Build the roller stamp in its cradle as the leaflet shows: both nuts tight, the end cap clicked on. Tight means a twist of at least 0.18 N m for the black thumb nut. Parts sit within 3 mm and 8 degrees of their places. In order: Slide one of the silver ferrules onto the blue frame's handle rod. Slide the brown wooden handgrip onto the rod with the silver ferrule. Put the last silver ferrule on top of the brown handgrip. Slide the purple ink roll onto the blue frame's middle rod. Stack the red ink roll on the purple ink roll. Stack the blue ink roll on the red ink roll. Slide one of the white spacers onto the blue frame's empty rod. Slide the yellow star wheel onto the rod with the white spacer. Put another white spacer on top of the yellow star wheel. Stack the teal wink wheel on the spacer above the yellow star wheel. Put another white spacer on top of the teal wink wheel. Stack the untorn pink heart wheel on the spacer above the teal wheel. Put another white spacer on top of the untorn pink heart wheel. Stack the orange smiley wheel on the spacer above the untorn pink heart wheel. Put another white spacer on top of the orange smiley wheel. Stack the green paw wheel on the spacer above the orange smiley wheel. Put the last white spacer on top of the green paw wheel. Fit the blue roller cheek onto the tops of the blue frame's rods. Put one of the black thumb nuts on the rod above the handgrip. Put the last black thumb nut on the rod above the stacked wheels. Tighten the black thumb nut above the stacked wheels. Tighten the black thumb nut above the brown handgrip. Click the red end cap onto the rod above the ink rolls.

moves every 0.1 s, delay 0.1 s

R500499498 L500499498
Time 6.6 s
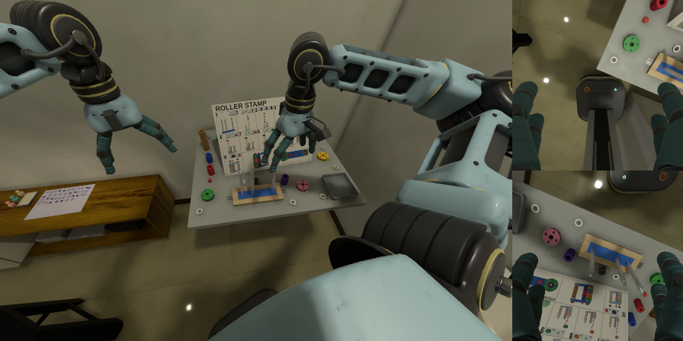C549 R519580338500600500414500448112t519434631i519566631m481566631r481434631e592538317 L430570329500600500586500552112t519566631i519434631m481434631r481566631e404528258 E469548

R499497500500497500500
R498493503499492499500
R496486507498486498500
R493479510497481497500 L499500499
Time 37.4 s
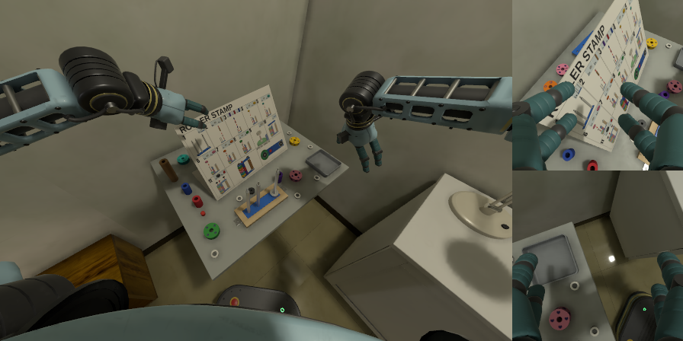C551 R577597351543589514531500405112t519434631i519566631m481566631r481434631e596529282 L452569356528568568593499463043t519529631i519470631m481470631r481530631e378545277 E507551

L432510506507502498500
L433514505507501498500
L438524505507500498500
L445534505506499498500e498516464
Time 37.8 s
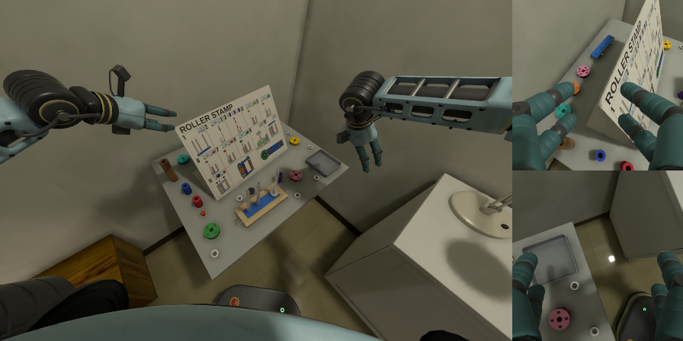C551 R577597351543589514531500405112t519434631i519566631m481566631r481434631e596529282 L429573359532562572592500460043t519529631i519470631m481470631r481530631e371554258 E507551

L456546505505499499500
L467554505504499499500
L478561505
L486562505502499500500
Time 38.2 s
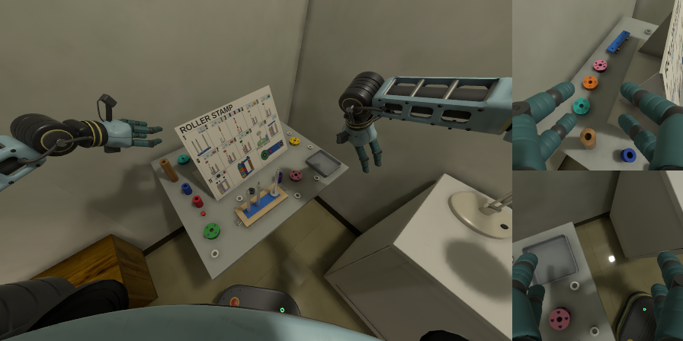C551 R577597351543589514531500405112t519434631i519566631m481566631r481434631e596529282 L414589362533557576592500460043t519529631i519470631m481470631r481530631e370558248 E507551

L493556504501499500500
L498546503
L500528501
L501513499
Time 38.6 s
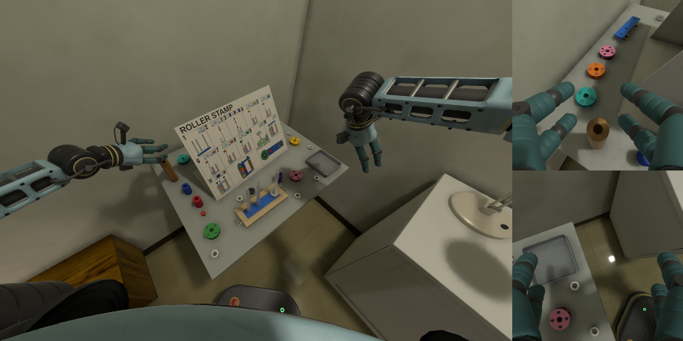C551 R577597351543589514531500405112t519434631i519566631m481566631r481434631e596529282 L411608364532556577592500461043t519529631i519470631m481470631r481530631e370558250 E507551

hold
hold
hold
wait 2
L502499500
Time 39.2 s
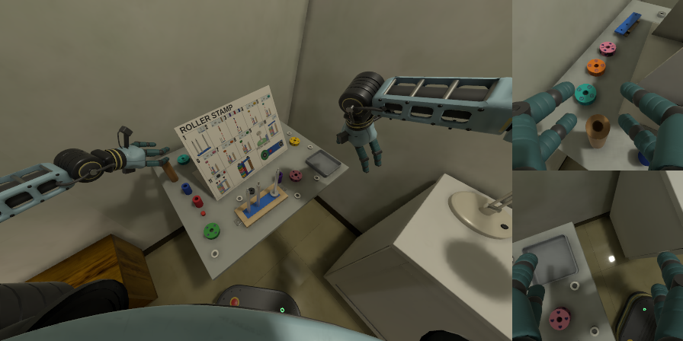C551 R577597351543589514531500405112t519434631i519566631m481566631r481434631e596529282 L411610363532556576592500461043t519529631i519470631m481470631r481530631e370558251 E507551

hold
hold
hold
L501510499500499500500
L500521498
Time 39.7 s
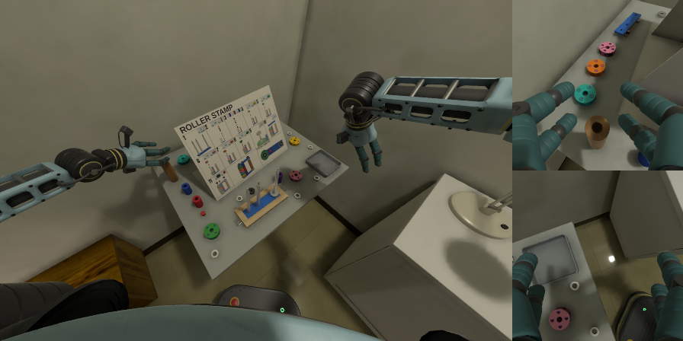C551 R577597351543589514531500405112t519434631i519566631m481566631r481434631e596529282 L411610364532556576592500461043t519529631i519470631m481470631r481530631e370558252 E507551

L500528498
L500526498
L501517498
hold
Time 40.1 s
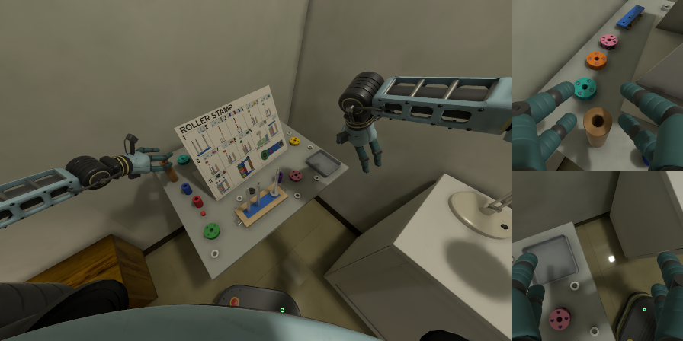C551 R577597351543589514531500405112t519434631i519566631m481566631r481434631e596529282 L411618364531556577593500462043t519529631i519470631m481470631r481530631e371558254 E507551

L501502499
Lt500494500i500506500m500506500r500494500
Li500510500m500510500r500489500
Lt500494500i500507500r500490500
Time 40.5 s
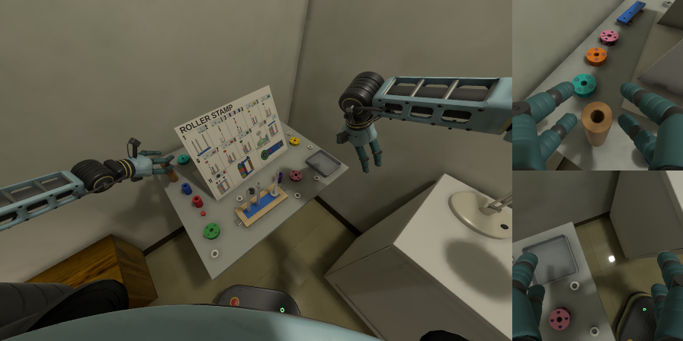C551 R577597351543589514531500405112t519434631i519566631m481566631r481434631e596529282 L411620364531556577593500462042t519529631i519471631m481471631r481529631e371558255 E507551

Lt500494500i500505500m500505500r500495500
Lt500497499i500504499m500503499r500497499
Lt500490497i500515495m500515495r500485495
L501497499t500484493i500525489m500526489r500474489
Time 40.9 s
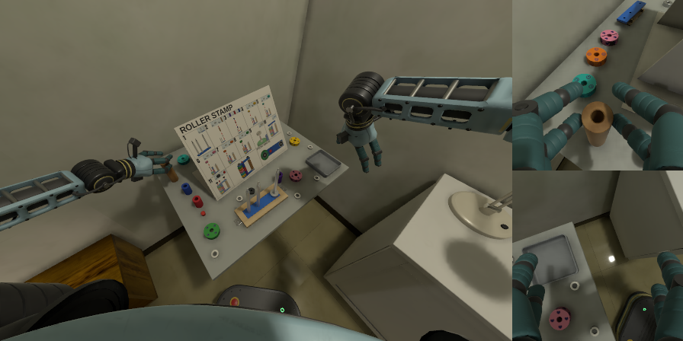C551 R577597351543589514531500405112t519434631i519566631m481566631r481434631e596529282 L411621364531556577593500462026t519521631i519479631m481478631r481522631e371558255 E507551

L501491499t500485493i500523489m500526488r500473488
L501483499t500506503i500491504m500501501r500499501
L500479499t500511505
L500479499r500498500
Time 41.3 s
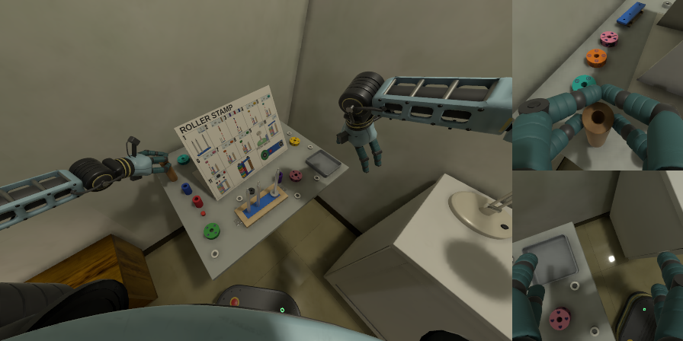C551 R577597351543589514531500405112t519434631i519566631m481566631r481434631e596529282 L411618363531556577593500462000t519510627i519496624m481480630r481521631e371558254 E507551

L501485499
Lm500503500r500496499
Lm500504499r500496499
Lr500495499
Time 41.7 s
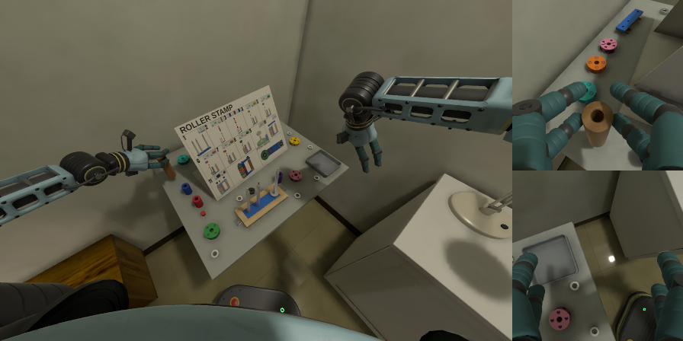C551 R577597351543589514531500405112t519434631i519566631m481566631r481434631e596529282 L411613364531556577593500462022t519519631i519481631m481478632r481522632e371557253 E507551

Lm500505499
Lm500505499
L501497498r500494499
L505488491500503500500m500506499e500504490
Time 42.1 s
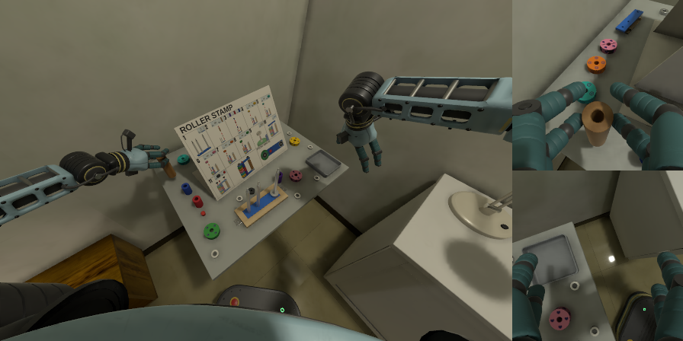C551 R577597351543589514531500405112t519434631i519566631m481566631r481434631e596529282 L411613364531556577593500462022t519519631i519481631m481478632r481522632e371557252 E507551

L510476483500506500500m500506498r500493498e500507481
L517463473500512500500
L524455467500516500500m500507498
L530452466500520500500r500493498
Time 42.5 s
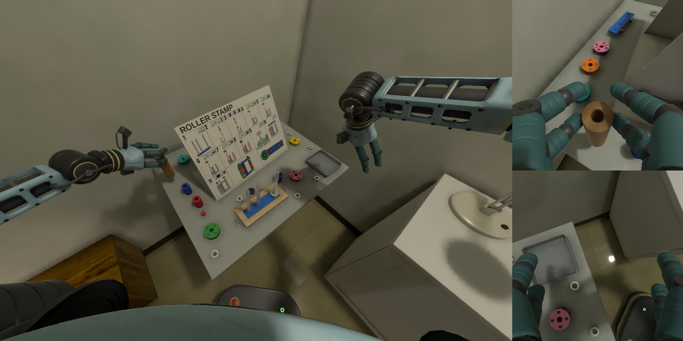C551 R577597351543589514531500405112t519434631i519566631m481566631r481434631e596529282 L414607359535556575590500457023t519519631i519481631m481479632r481521632e370559246 E507551

L536452468500522499500
L541455472500524499500m500508498r500492497
L544459476500525499500
L548463481500525500500
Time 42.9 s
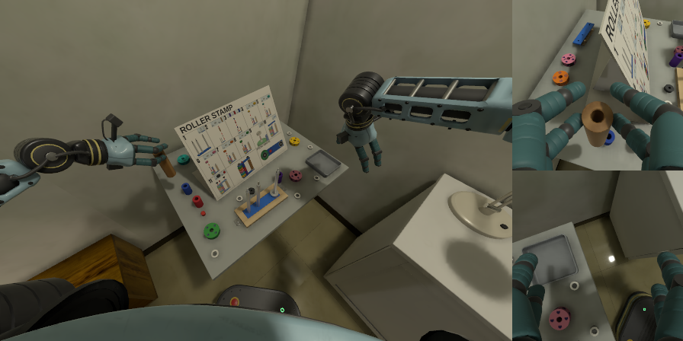C551 R577597351543589514531500405112t519434631i519566631m481566631r481434631e596529283 L425591348552556564578500437023t519520631i519481631m481479632r481521632e371560240 E507551

L551467485500525500500m500509497r500492497
L554471488500525500500
L556475490500525499500r500491497
L557479493500524499500m500509497
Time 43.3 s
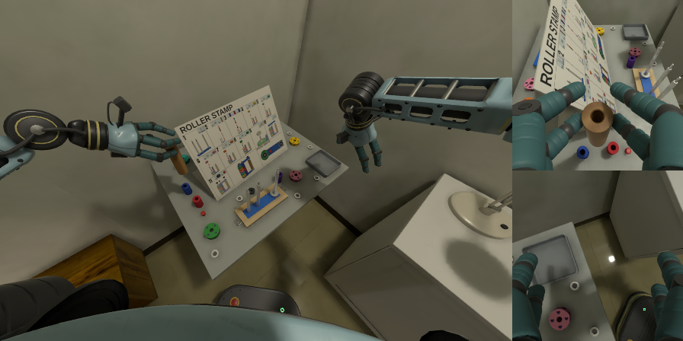C551 R577597351543589514531500405112t519434631i519566631m481566631r481434631e596529283 L442579342568557547556500417023t519520631i519481631m481479631r481521631e370558249 E507551

L559483494500524499500m500509497
L560486495501524499500m500510497r500490497
L560489496501524499500e518478555
L559492498501524499500r500489497e523477556
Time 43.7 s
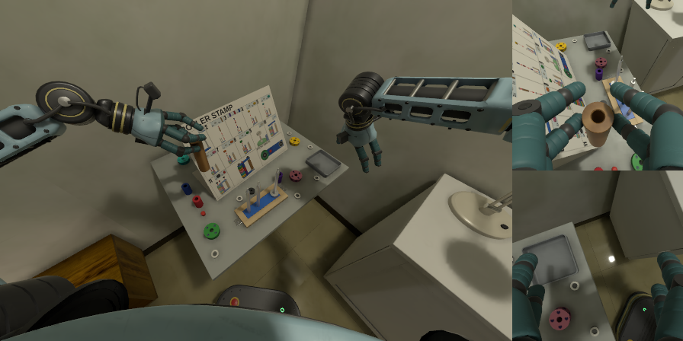C551 R577597351543589514531500405112t519434631i519566631m481566631r481434631e596529282 L462573340579556525531500405023t519520631i519481631m481479631r481521631e373552265 E507551

L559494499500524500500e529478557
L558497500500523500500e535481556
L558499500500523500500r500488497
L557502501500523499500m500511497
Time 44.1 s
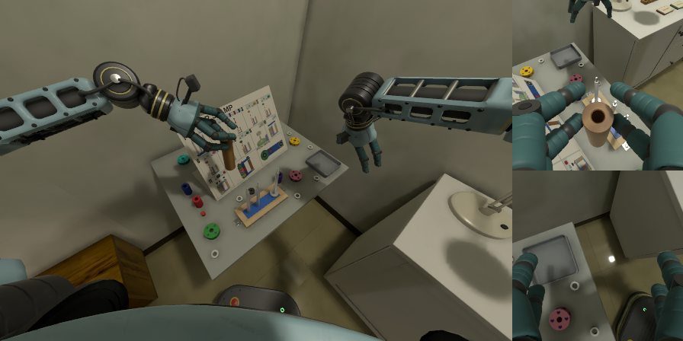C551 R577597351543589514531500405112t519434631i519566631m481566631r481434631e596529282 L482571339582557502502500400023t519520631i519481631m481479631r481521631e382545284 E507551

L557505502501523499500
L557507504501523499500r500488497
L556508506501523499500r500487497
L549509506500520499500e561505536
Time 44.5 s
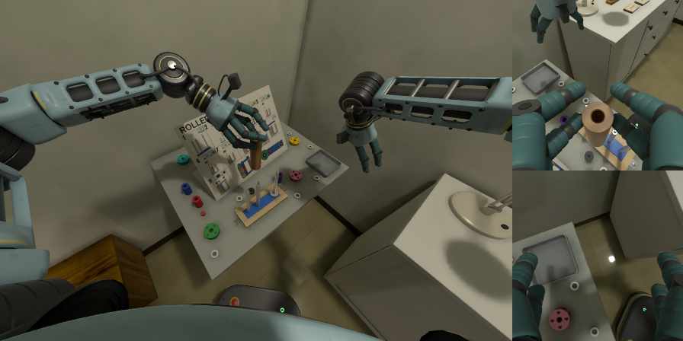C551 R577597351543589514531500405112t519434631i519566631m481566631r481434631e596529282 L501572339580556479475500403023t519520631i519481631m481479631r481521631e398543301 E507551

L540508505500515499500m500512497r500487496
L525505502500509500500
L512502500
Lm500513496
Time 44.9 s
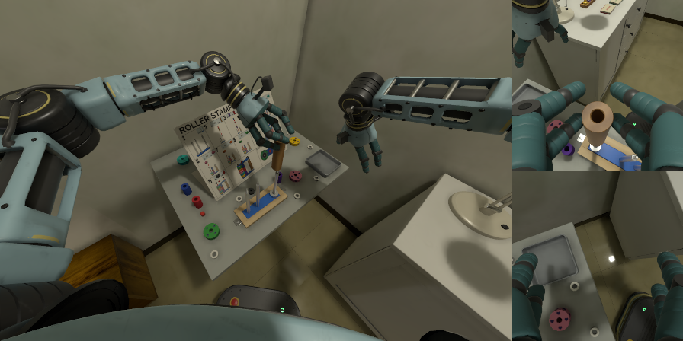C551 R577598351543589514531500405112t519434631i519566631m481566631r481434631e596529282 L515575341574556462455499411023t519520631i519481631m481479631r481521632e416544311 E507551

Lr500487495
hold
Lm500514496r500486495
hold
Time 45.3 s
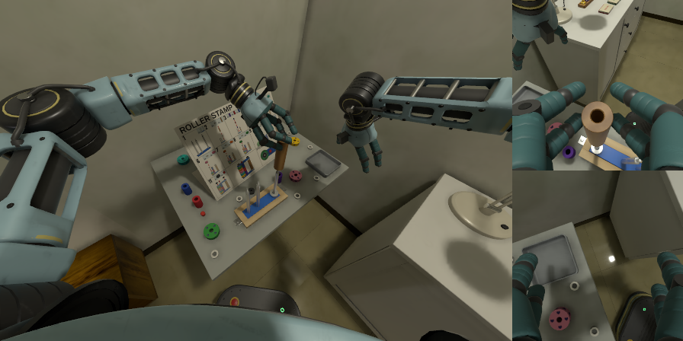C551 R577597351543589514531500405112t519434631i519566631m481566631r481434631e596529282 L516575341574556462454499411023t519520631i519481631m481479632r481520631e417544312 E507551

L499500498
L498500498r500486495
Lm500515495
hold
hold
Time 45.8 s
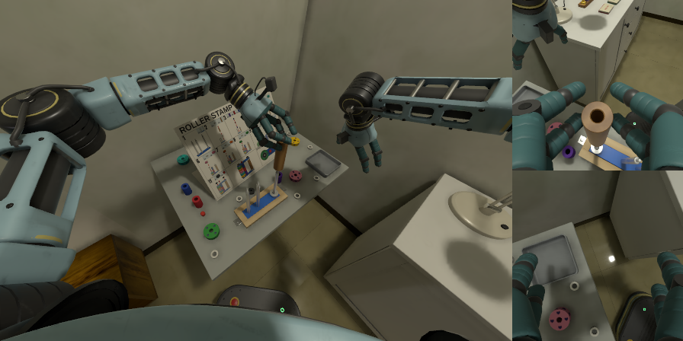C551 R577597351543589514531500405112t519434631i519566631m481566631r481434631e596529282 L516576341574556462455499411023t519520631i519481631m481479632r481520631e417545312 E507551

L499507499
L498515499
L498522499m500516495r500485494
L498523499501500500500e500519502
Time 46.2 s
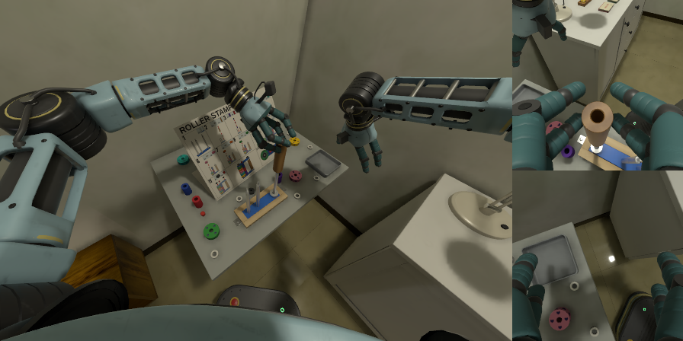C551 R577597351543589514531500405112t519434631i519566631m481566631r481434631e596529282 L516579341574556462454499411023t519520631i519481631m481479632r481520631e417546312 E507551

L499524499m500516494
L500525499
Re499501501 L500533499e502524501
L500542499m500516494r500484494
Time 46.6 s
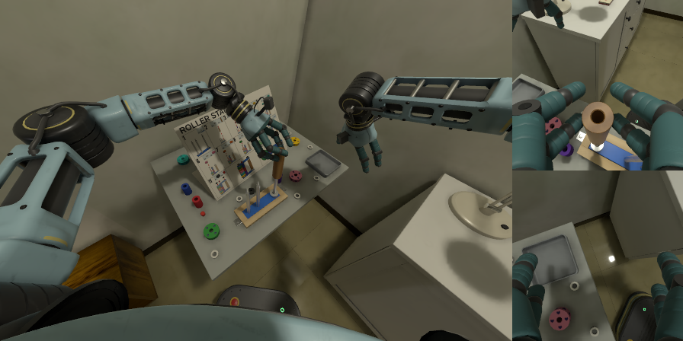C551 R577597351543589514531500405112t519434631i519566631m481566631r481434631e596529282 L515588341574556462454500411023t519520631i519481631m481480631r481521631e416552312 E507551

L499550499e505535500
L499553499e507536499
L499550499m500516494r500483494
L499542499t500506500i500494500m500510495r500489495
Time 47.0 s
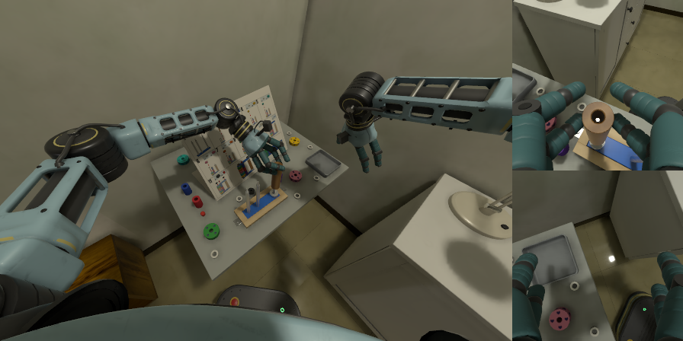C551 R577597351543589514531500405112t519434631i519566631m481566631r481434631e596529282 L515605341574556462454500411023t519520631i519481631m481480631r481521631e417562312 E507551

L500527498t500509500i500491500m500506496r500493496e506520498
Lm500505497r500494496e503512498
Lt500504500m500504497r500495497
Lm500503498r500497498
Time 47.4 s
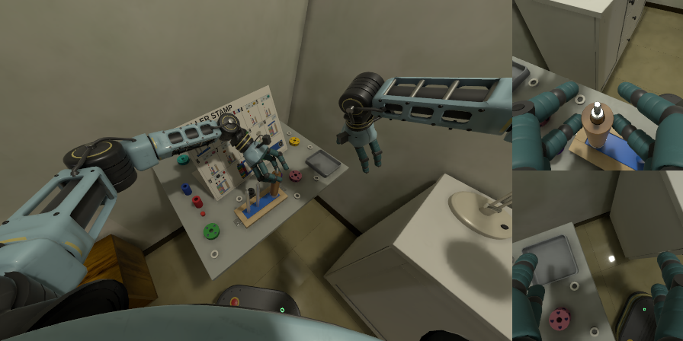C551 R577598351543589514531500405112t519434631i519566631m481566631r481434631e596529282 L516614341574556462454500411038t519528631i519473631m481479630r481521630e419570311 E507551

Lm500502499r500498499
Lm500501500r500499500
Lm500501500r500501500
Lm500499500r500502500
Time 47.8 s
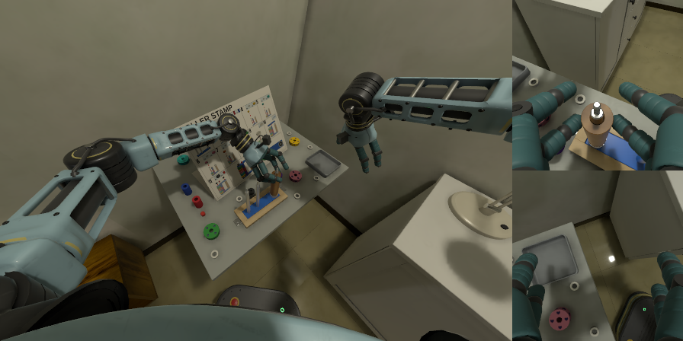C551 R577598351543589514531500405112t519434631i519566631m481566631r481434631e596529282 L516614341574556462454500411040t519528631i519472631m481478629r481522629e419570311 E507551

Lm500498501r500503501
Lm500497501r500503501
Lm500496502r500504502
Lm500496501r500504501
hold
Lm500498500
hold
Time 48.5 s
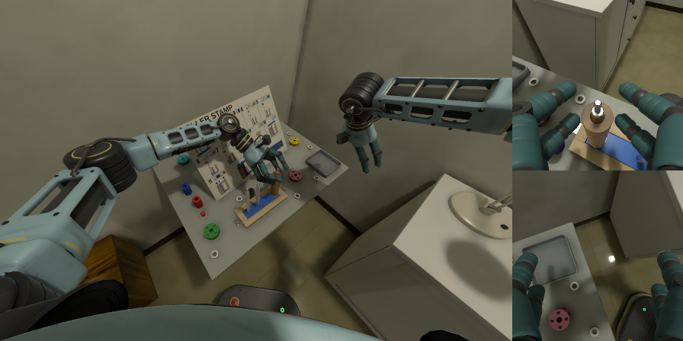C551 R577598351543589514531500405112t519434631i519566631m481566631r481434631e596529282 L515614341574556462454500411040t519528631i519472631m481473631r481527631e418570311 E507551

hold
L499489499
L499477499
L500464499
L499458500500499499500
